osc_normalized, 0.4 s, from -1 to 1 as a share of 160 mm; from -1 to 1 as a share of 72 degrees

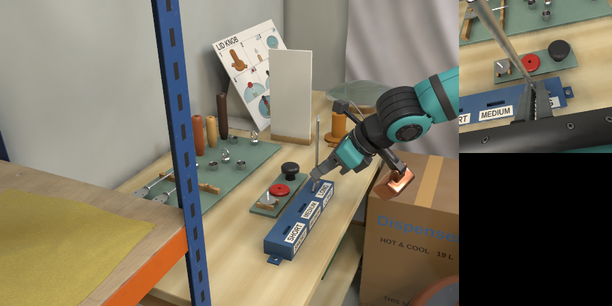R 466 185 74, 69 20 -70, 28 -96 0, 5. Camera -19 897 545, 66 -61 -44, -70 -71 -6

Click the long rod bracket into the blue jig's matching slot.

[0.000, 0.010, 0.069, 0.000, 0.000, 0.000, 1.00]
